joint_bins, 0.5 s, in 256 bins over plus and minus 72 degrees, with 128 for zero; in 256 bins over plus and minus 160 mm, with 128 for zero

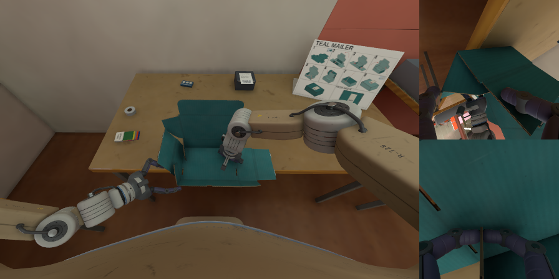R joints 71 1 -109 67 -60 -24 93, 423 -84 -1, 24 -1 -97, 44 89 10, 0, tips 0 -18 125, 0 -2 127. L joints 44 56 -121 123 44 -23 -80, 317 159 93, 65 -58 -49, 76 51 42, 86, tips 0 23 130, 0 -79 144. Torso joints 553. Base. Head 0 55. Camera 87 3 632, 57 0 -82, 0 -100 0

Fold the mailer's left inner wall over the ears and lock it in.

128 129 128 129 128 128 128 0 128 128 128 128 128 128 136 117 131 130 128 109 103 173 128 128 128 128 128 128 128 128 128 128 128 128
